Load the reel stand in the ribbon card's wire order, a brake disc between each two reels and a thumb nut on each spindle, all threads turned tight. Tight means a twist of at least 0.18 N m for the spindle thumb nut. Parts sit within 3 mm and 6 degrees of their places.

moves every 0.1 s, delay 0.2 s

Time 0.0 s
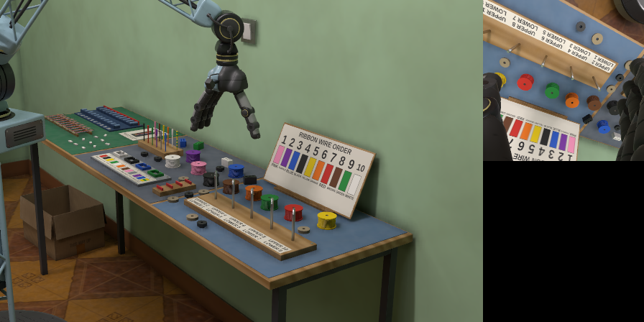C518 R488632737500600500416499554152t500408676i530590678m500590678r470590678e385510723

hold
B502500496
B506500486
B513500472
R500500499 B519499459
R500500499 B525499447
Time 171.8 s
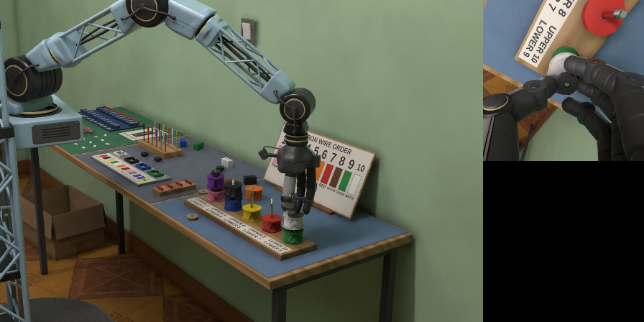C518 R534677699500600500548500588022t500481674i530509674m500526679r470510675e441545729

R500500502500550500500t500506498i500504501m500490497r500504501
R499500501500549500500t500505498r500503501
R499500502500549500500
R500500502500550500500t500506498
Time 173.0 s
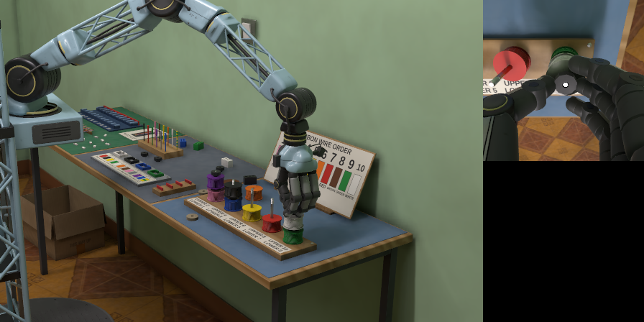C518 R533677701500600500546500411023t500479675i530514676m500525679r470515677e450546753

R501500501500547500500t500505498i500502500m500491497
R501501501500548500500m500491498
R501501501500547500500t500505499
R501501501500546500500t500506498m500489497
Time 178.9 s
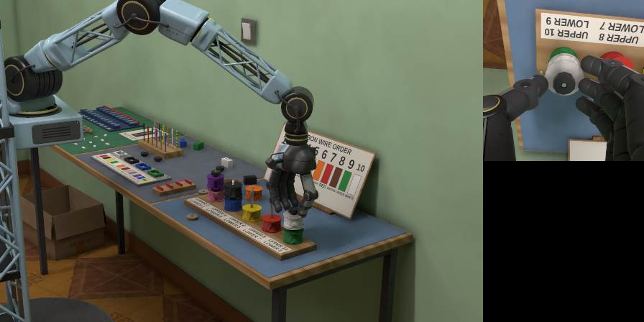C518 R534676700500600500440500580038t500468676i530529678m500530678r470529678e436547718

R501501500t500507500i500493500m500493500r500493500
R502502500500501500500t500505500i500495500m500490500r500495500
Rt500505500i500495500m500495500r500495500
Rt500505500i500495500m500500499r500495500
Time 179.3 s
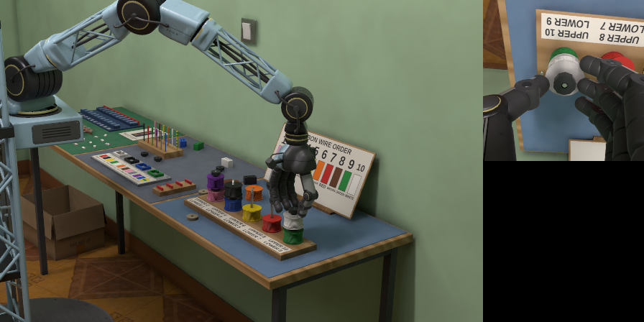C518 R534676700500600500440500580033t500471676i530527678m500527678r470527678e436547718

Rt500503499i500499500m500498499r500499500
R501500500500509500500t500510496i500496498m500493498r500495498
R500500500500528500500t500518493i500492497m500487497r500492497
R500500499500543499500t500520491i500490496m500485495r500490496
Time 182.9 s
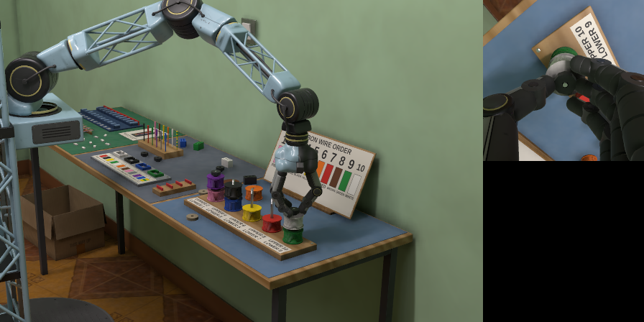C518 R534677701500600500400500502023t500478676i530516677m500524678r470516677e458558773

hold
Rt500508498r500499500
Rt500505499m500494499
Rt500501500i500501500m500499500r500500499
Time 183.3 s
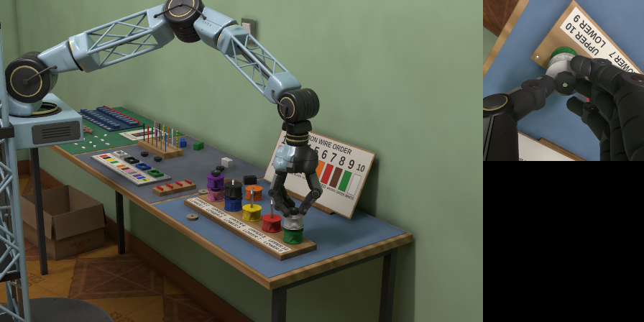C518 R534677700500600500405500530023t500478676i530517677m500524679r470516677e459560774

R500502501500500500500t500499500m500501500r500501500
Ri500502500r500502500
Rt500499500i500502500m500501500r500502501
Rt500498499i500502500m500502500r500503500
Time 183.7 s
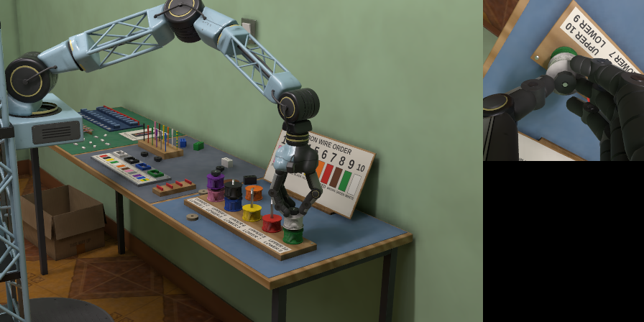C518 R535677701500600500405500530025t500477676i530517677m500525679r470516676e459560774

R500502501500493499500t500495499i500505500m500505500r500505500
R499501501500476500500t500492500i500510501m500509500r500510501
R498501501500461500500t500493500i500510501m500510500r500510501
R498500500500454500500m500509500
R498500499500453500500t500498500m500506500
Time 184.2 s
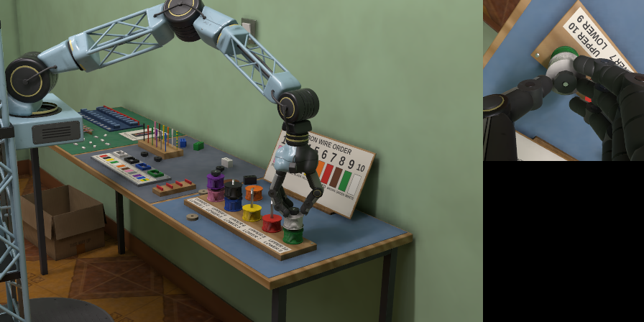C518 R535677701500600500403500523029t500474676i530520677m500526678r470520677e459559774

R499499500500454500500m500499500r500502500
R499499500500454499500i500501500m500495500
R500499500500454499500m500494500
R500499499500454500500
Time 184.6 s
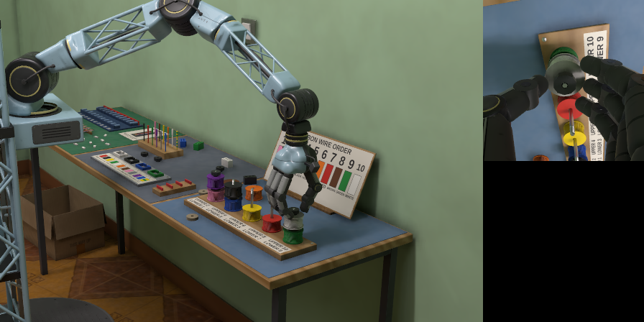C518 R534677701500600500413499451044t500468676i530529678m500536678r470529678e456554768

R500499499500453500500
R500499499500452500500e495493487
R500498500500452500500
R500499501500452500500
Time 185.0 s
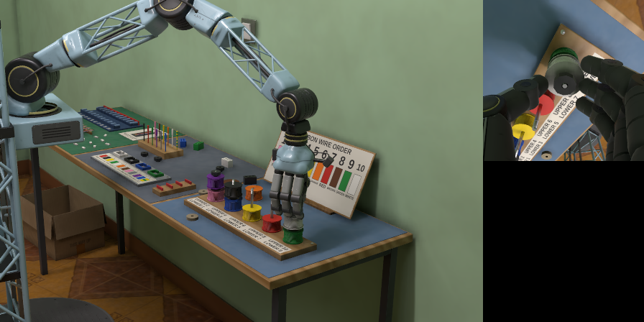C518 R534677701500600500463500407038t500468676i530529678m500530678r470529678e454550761

R499500500500452500500
R499500499500452500500
R500500500500452500500
R500499500500452500500
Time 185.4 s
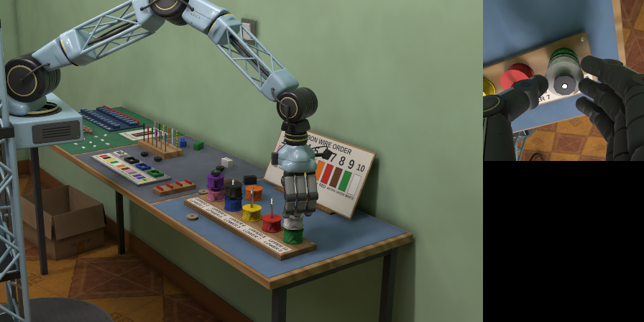C518 R534677701500600500532500405038t500468676i530529678m500530678r470529678e451547755

R499499499500452500500
R499500499500452500500
R500500500500453500500
R500500500500453500500
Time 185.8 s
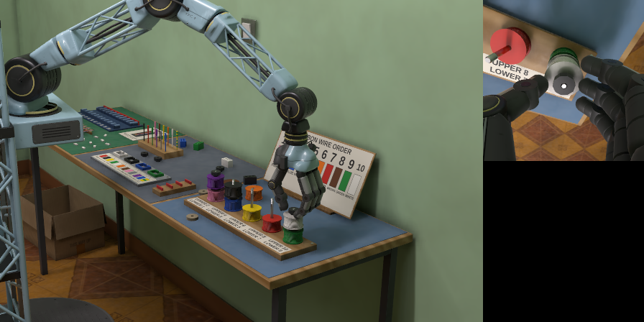C518 R534676700500600500586500449038t500468676i530529678m500530678r470529678e448545748

R500499500500451500500
R500499499500450500500
R500499499500450500500
R500500500500450500500
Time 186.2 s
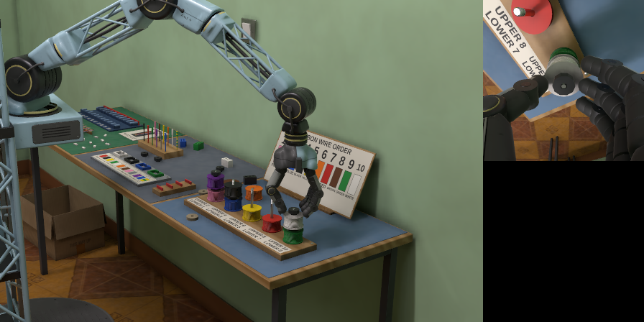C518 R534677700500600500599500517038t500468676i530529678m500530678r470529678e445544740

R500500500500455500500
R500500500500473500500
hold
R500500500500499500500
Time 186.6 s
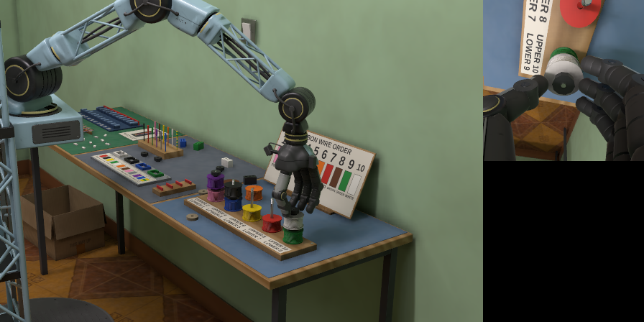C518 R534676700500600500564500577038t500468676i530529678m500530678r470529678e442544732

hold
R499500500
Rt500502500i500498500m500498500r500499500
R500501499t500506500i500495500m500495500r500495500
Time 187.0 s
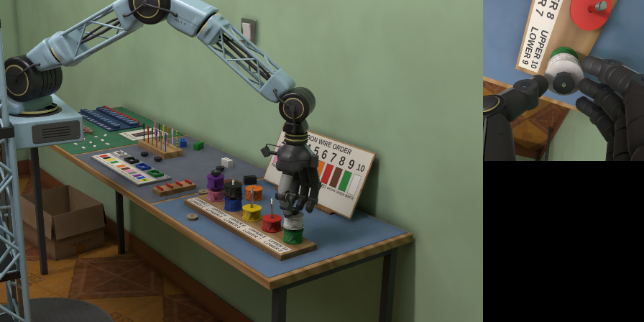C518 R534676700500600500557500582038t500468676i530529678m500530678r470529678e442544731

R501502498500501500500t500509500i500492500m500492500r500492500
Rt500511500i500490500m500490500r500489500
R500500499t500501500i500501500m500501500r500501500
Rt500507497i500499499m500496499r500499499
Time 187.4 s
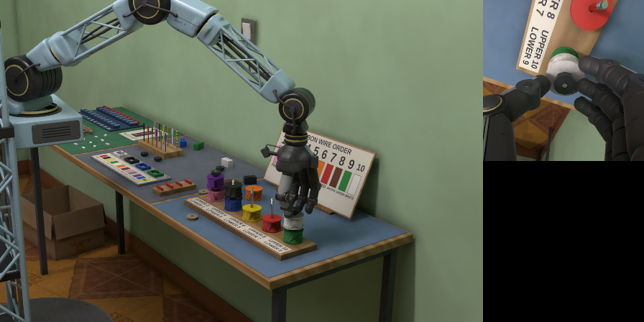C518 R534677700500600500558500582030t500473676i530525678m500526678r470525678e442544731

Rt500517492i500494497m500490496r500495497
Rt500523489i500489496m500486495r500490496
R500500500500505500500t500519491i500492497r500492497
R500500501500522500500t500515494i500496499m500485496r500496499
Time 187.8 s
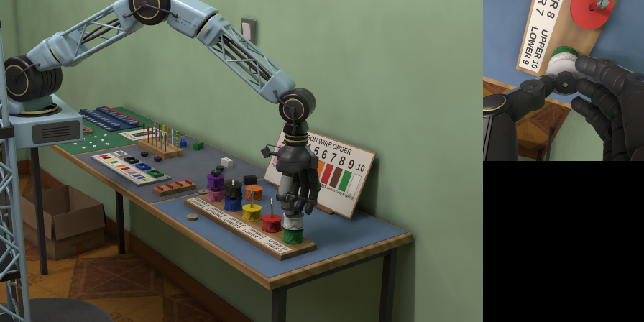C518 R534677699500600500558500582025t500478675i530521677m500526678r470521677e442544731

R499500502500540500500t500517493i500497500m500482495r500496500
R499500502499549500500t500520491i500496499m500480494r500496499
R500500502500550500500t500523490i500495499m500479494r500495499
R500500502500550501500m500478494
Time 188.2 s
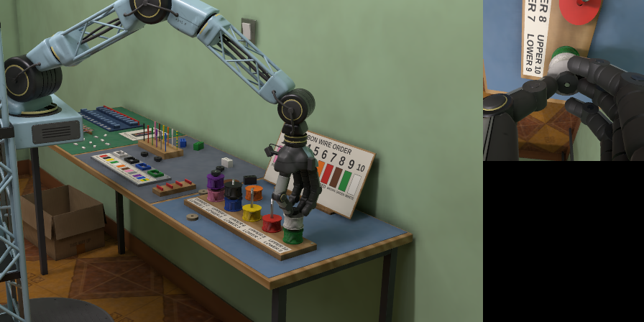C518 R533677699500600501579499561023t500481674i530513674m500527678r470513674e443544734

R501500502500550501500t500524489i500496499m500477493r500496499
R501500502499550501500m500476493
R502500502499550500500
R502501502500550500500
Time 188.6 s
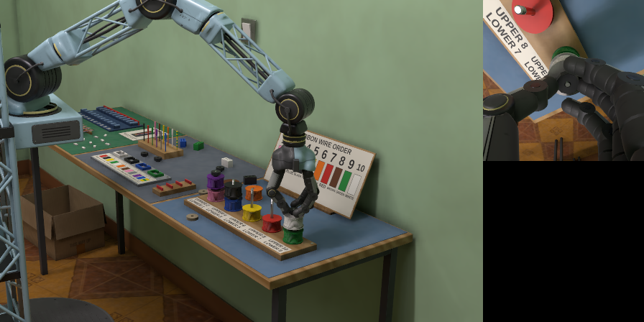C518 R533677700500600501600500494022t500482674i530508673m500527678r470508673e446544742

R502501501500549500500
R502501501500549501500
R502501501500550501500
R502501500501550500500i500499500m500475492r500499500
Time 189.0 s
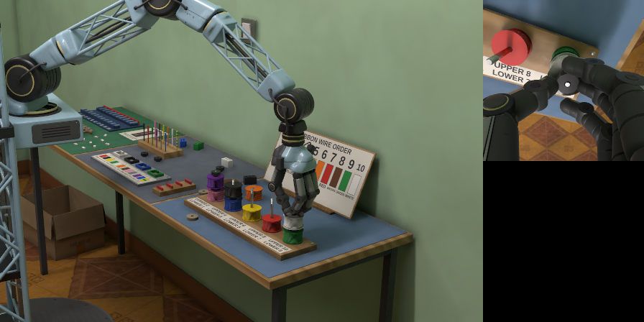C518 R532677700501600500572500430022t500482674i530506673m500527678r470507673e448544750

R502501500501550500500
R501501499500549500500
R502501499500548501500
R501501499501548500500
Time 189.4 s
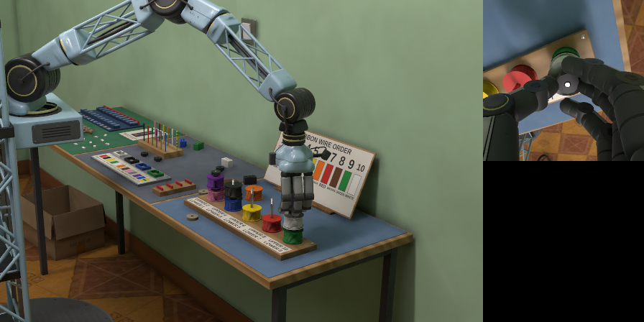C518 R533677701501600500509500400022t500482674i530506673m500527678r470506673e452547758

R502501498501548500500
R501501497501548500500
R501501497500548500500t500524489i500499499m500475492
R501501496500548500500
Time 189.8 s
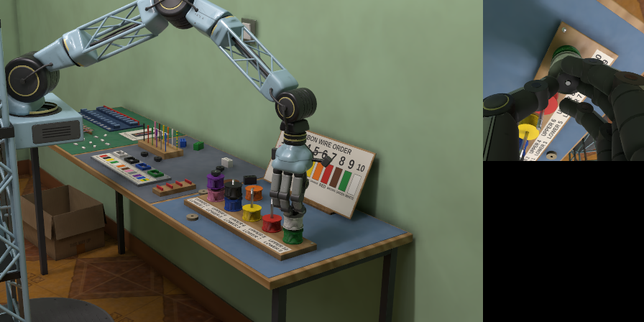C518 R533677702500600500444500417020t500482674i530506673m500526678r470506673e454550765

R501501495500548500500e507514513
R500501495500547500500e507515513
R498501495500534500500
R497502495500516500500t500522490i500502502m500474492
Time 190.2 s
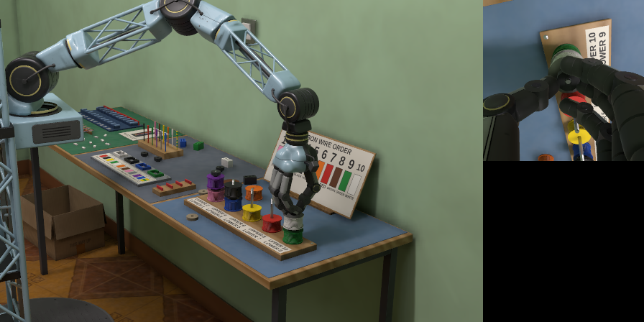C518 R534677702500600500408500462020t500483674i530505672m500526678r470506673e457555771

R496502495500505500500
Rt500519491i500505503r500501500
Rt500517493m500478493r500501501
Rt500508497i500502501m500490497
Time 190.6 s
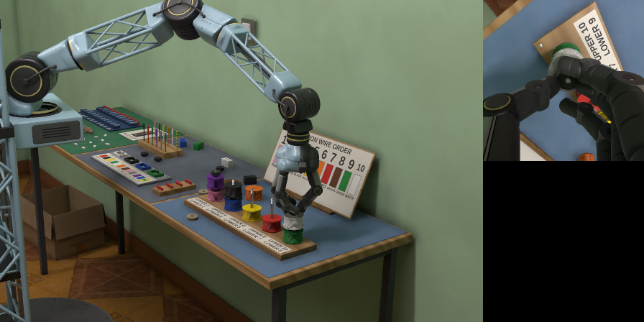C518 R535677702500600500400500499018t500484674i530502671m500525679r470506673e458558773

R496502495500501500500t500500499i500501500m500500501r500499500
Rt500500499m500501500r500500499
Rt500500499i500502500m500501500
Ri500502500m500502500r500502500
Rt500501499i500503500m500503500r500503500
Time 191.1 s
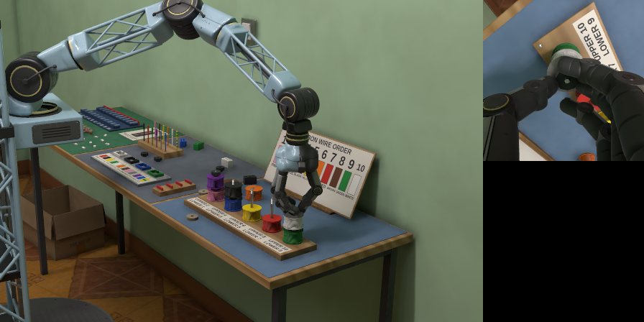C518 R535677702500600500400500500021t500481675i530502671m500526679r470506673e458558773

Rt500497500i500509502m500507500r500509502
Rt500490501i500519505m500511500r500516504
R498502498499487500500t500488501i500520506m500512500r500517504
R498501500499469500500t500489501i500516505m500510500r500514503
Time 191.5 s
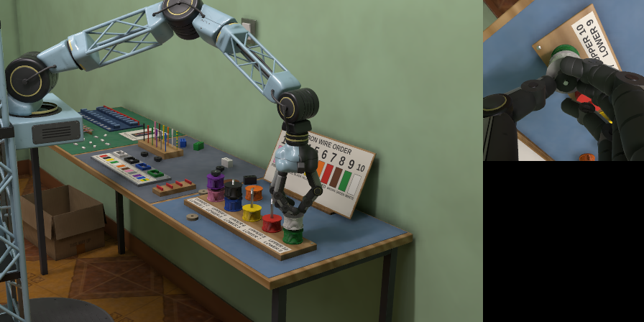C518 R535677701500600500400500500026t500478675i530506671m500528678r470510673e458558773

R499499500500458500500t500495501i500510503m500501500r500508502
R499498500500454500500t500499500m500496500
R499499499500453500500t500501500m500494500r500502501
R500499500500453500500i500502500m500495500
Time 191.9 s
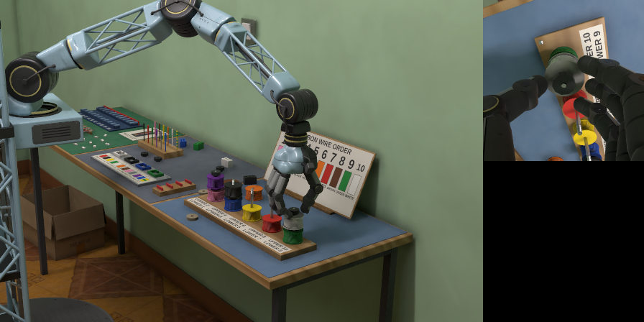C518 R534677701500600500407500464048t500467676i530526678m500539678r470527677e457555770

R500498499500454500500m500496500r500501500
R500498500500454500500m500496500
R499499499500453500500
R500500500500453500500
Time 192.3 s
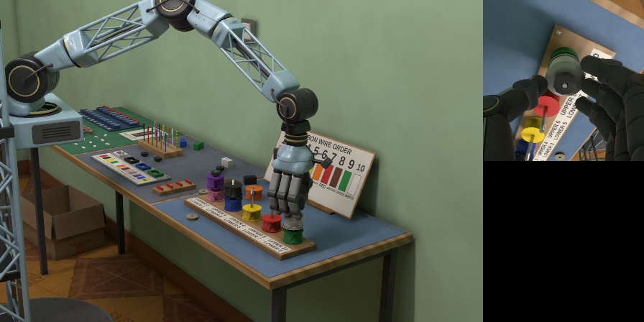C518 R534677701500600500451500413041t500468676i530529678m500532678r470529678e454551763

R500500499500454500500
R500500500500465500500
R500499500500483500500
hold
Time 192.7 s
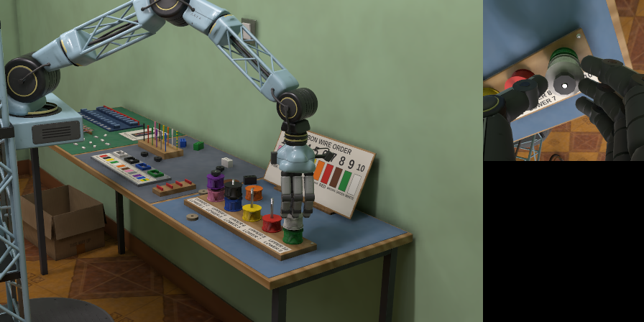C518 R534677701500600500508500400039t500468676i530529678m500530678r470529678e452548757

hold
hold
R498501501t500504500i500496500m500496500r500496500
R498501501500501500500t500507500i500493500m500493500r500493500
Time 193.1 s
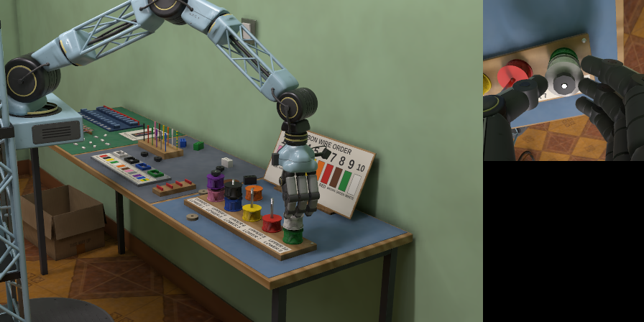C518 R534677700500600500531500405038t500468676i530529678m500530678r470529678e451547755

Rt500510500i500490500m500490500r500490500
R499500500t500511500i500489500m500489500r500489500
Rt500502499i500500499m500499499r500500499
Rt500509496i500498498m500495497r500498498
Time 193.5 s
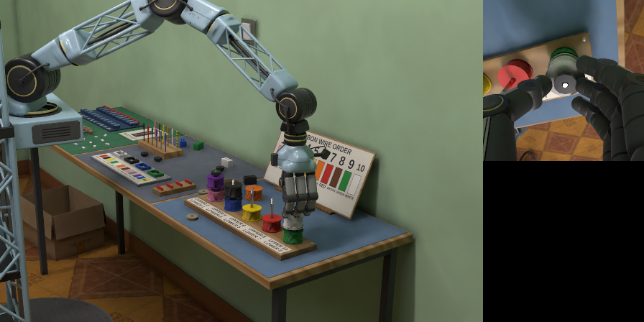C518 R533677700500600500530500405026t500475676i530522678m500524679r470522678e451547755

Rt500519490i500494496m500488494r500494496
R500500501501503500500t500524488i500489496m500484494r500489496
R500500501501519500500
R501500500500537500500t500522490i500492498m500479494r500492498
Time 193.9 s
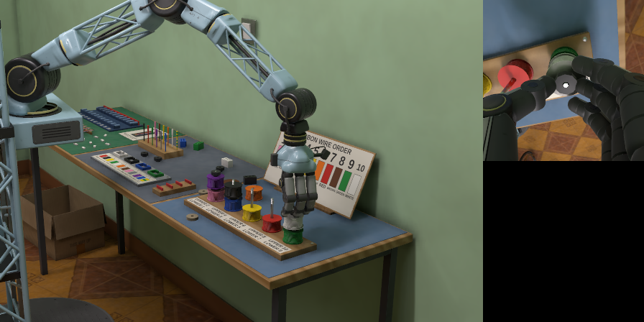C518 R533677701500600500530500405022t500479674i530516675m500525678r470516675e451546756

R501500500500546500500t500521491m500477493
R501501499500548500500m500475492e508510519
R500502498500549500500t500518493i500498500m500472491r500498500
R502503498500549500500i500498500m500473491r500498500
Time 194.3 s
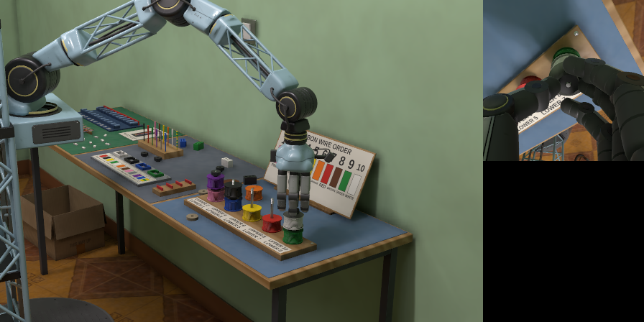C518 R533676702500600500480500402021t500484672i530507673m500528679r470507673e453548760

R503503497500549500500
R501504498500546501500t500515494m500472490
R501506499499530501500t500516493i500499500m500477493r500499500
R501506497499513501500t500515493m500480493
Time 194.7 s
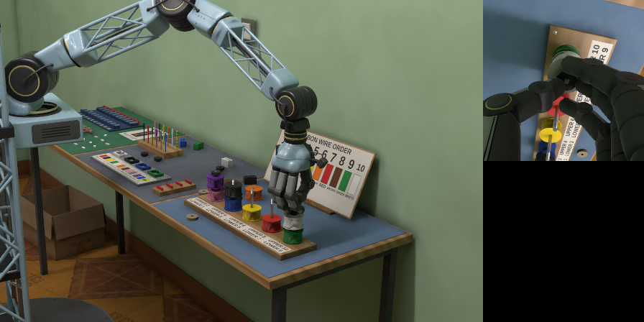C518 R534675702501600501422501437013t500489670i530505673m500526679r470505673e455551766

Rt500512495i500501501m500481494r500501501
Rt500510495i500502501m500482494r500502501
Rt500509496i500503501m500482495r500503501
R500506496499501500500t500503499i500506502m500487496r500506502
Rt500490503i500515504m500497498r500515504
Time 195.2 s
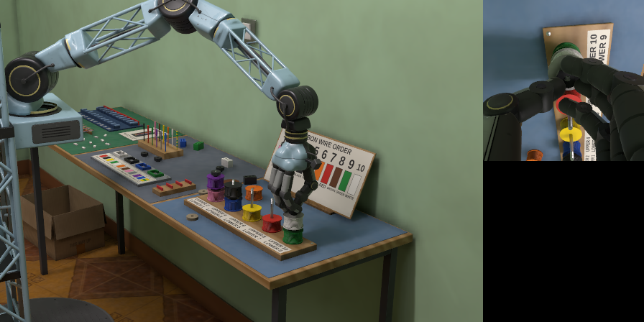C518 R534675702500600501412500452011t500490671i530506673m500524679r470505673e456553769

R500507496499502500500t500480505i500521504m500504499r500521504
Rt500478505i500518503m500506499r500518503
R501507498t500476506m500506500
Rt500481503m500503500
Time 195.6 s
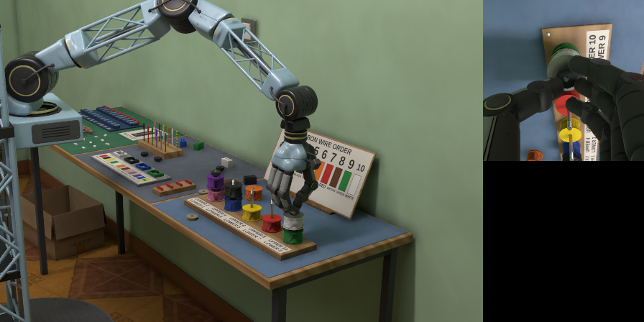C518 R534675702500600501412501453013t500488671i530515676m500524678r470514676e456553769

Rt500493501r500502500
R500500500500498500500t500501500
R500500500500483500500t500505500
R499500500500466500500m500501501
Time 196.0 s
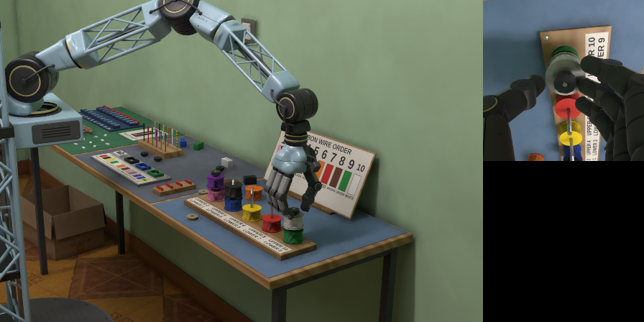C518 R534677701500600500411500454041t500464676i530529678m500529678r470528678e457554769

R499499499500456500500
R499499498500454500500
R500499499500453499500
R500499499500453499500
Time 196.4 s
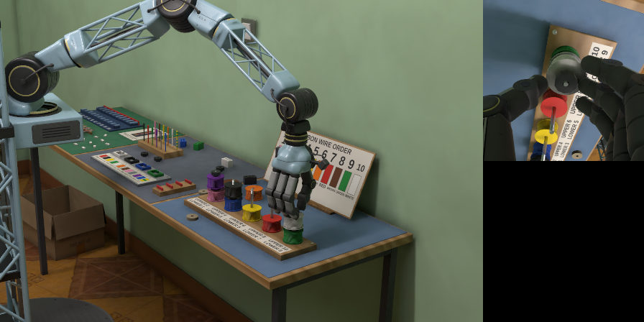C518 R534677701500600500437500422038t500468676i530529678m500530678r470529678e455552765

R500499499500453500500m500499500
R500499499500452500500
R500499500500452500500
R500499500500451500500e494495486
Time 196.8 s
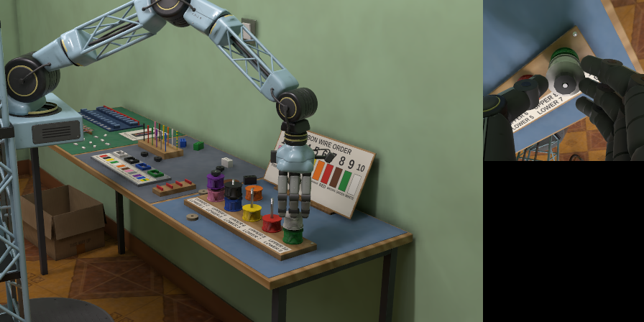C518 R534676701500600500501500400038t500468676i530529678m500530679r470529678e452548758

R500499500500454500500
R500500500500471500500
hold
R500500501500499500500
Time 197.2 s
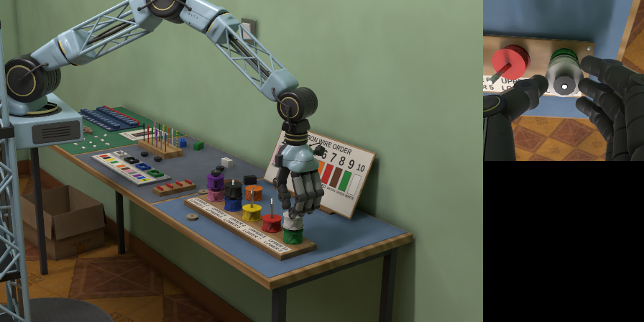C518 R534676701500600500565500424038t500468676i530529678m500529678r470529678e450546752

R500500501
R499500500t500503500i500498500m500497500r500498500
R498502500t500506500i500495500m500494500r500495500
R498502499t500509500i500491500m500491500r500491500
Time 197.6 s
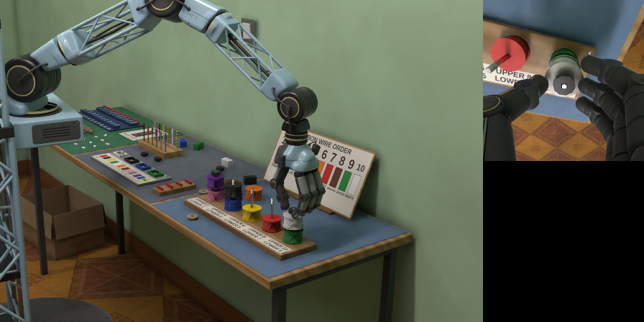C518 R534676701500600500572500431038t500468676i530529678m500529678r470529678e449545751

R498501499t500511500i500489500m500489500r500489500
R499501500500501500500t500506500i500495500m500500499r500495500
Rt500501500i500495500r500495500
Rt500507497i500498499m500493497r500498499
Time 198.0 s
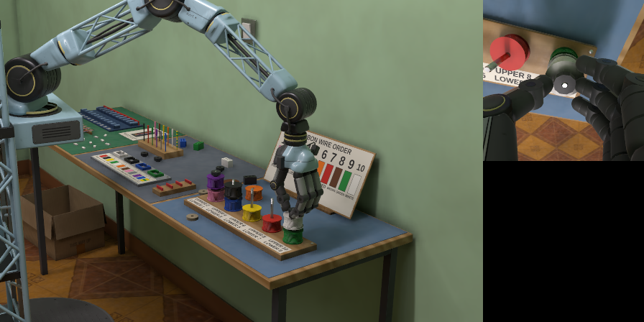C518 R533677700500600500572500430025t500476676i530522678m500524679r470522678e449545751

Rt500517493i500492497m500485496r500492497
R499500500500503500500t500527488i500488495m500480495r500488495
R500500500500519500500t500530485i500487495m500478494r500487495
R500500500500536500500m500477493
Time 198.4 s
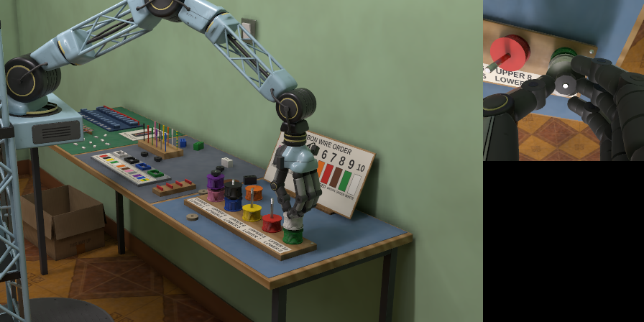C518 R533677701500600500571500430024t500478676i530516677m500525678r470516677e449545751

R501501500500546500500t500525488i500497499m500478494r500497499
R501501500501549500500t500520491i500502501m500479494r500502501
R503501500501550500500
R504501500501550500500t500518492
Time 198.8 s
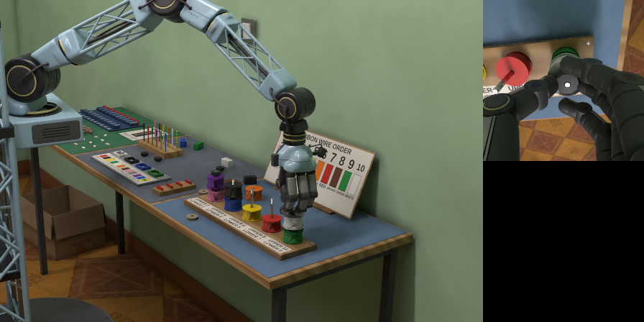C518 R532677701500600499537499407022t500481675i530504673m500527679r470504673e451546756

R503502499501550500500m500479494r500502501
R501502499500546500500t500516493i500501501m500477493
R502502498500530500500m500478493
hold
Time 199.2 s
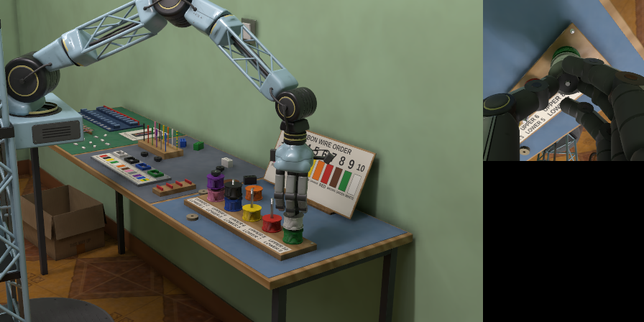C518 R533676702500600500468500405021t500482674i530507674m500527680r470507674e453549762

R502502496500503500500
Rt500514494i500501500r500501500
Rt500510496m500484495
Rt500504499i500501500m500495499
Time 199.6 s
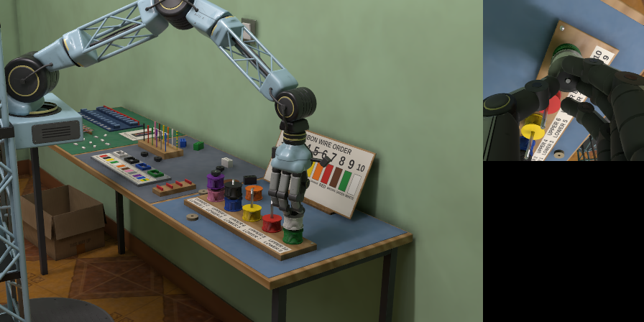C518 R533676702500600500445500416019t500483674i530507674m500526679r470508674e454550765

R502502496500502500500t500499500m500501500
hold
R502502497i500502500m500501500r500501500
Rt500501499m500501500r500502500
Rt500499499i500504500m500503500r500504500
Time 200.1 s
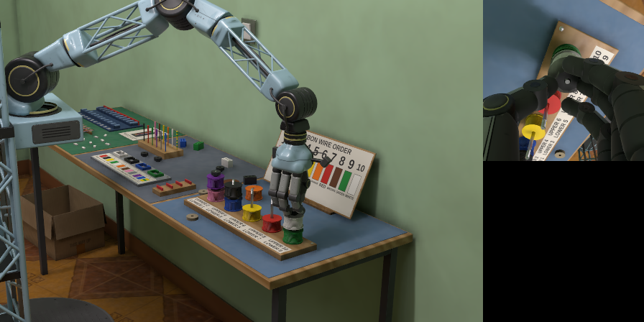C518 R533676702500600501444500417023t500480675i530507674m500527679r470509674e455551765

Rt500494500i500511502m500507500r500511502
R500500499500498500500t500488500i500518503m500510499r500516503
R497492503500486500500t500487501i500516503m500510499r500515503
R494482508500471499500t500493501i500511502r500511502
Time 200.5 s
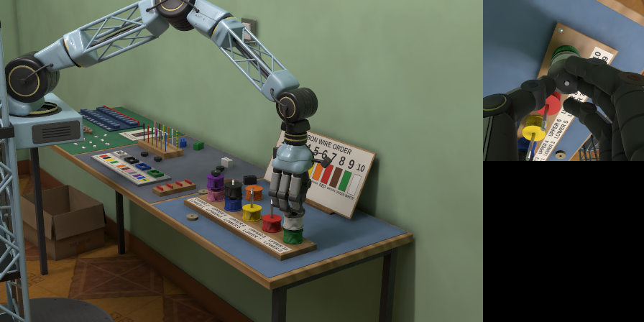C518 R534677702500600500444500417027t500478675i530512674m500528679r470513675e455551765

R488474518500460499500t500498501i500506502m500499500
R482475526499455500500i500503501m500495500
R483486527499457500500m500494500
R487497521500464500500i500501500m500495500
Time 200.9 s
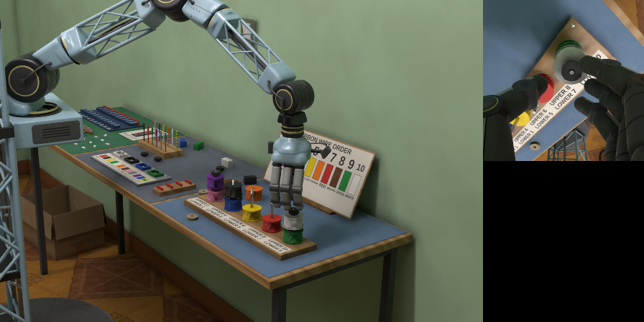C518 R531671705500600500477500403046t500467676i530527677m500537678r470528678e450543764

R493502510501479501500m500496500
hold
hold
R500500500500500500500
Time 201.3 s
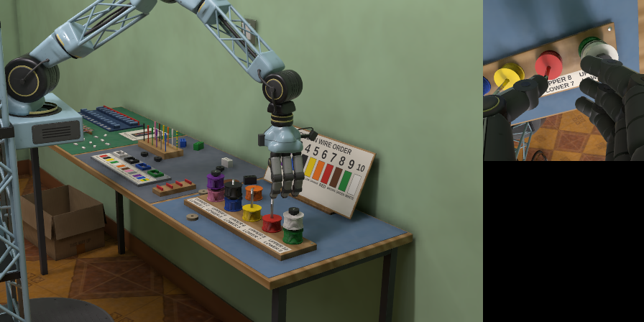C518 R525667714501600500527500404039t500468676i530529678m500531678r470529678e444533765

hold
hold
Ri500501500m500501500r500502501
Rt500491503i500513503m500509503r500515504
Rt500472506i500545503m500528505r500544504
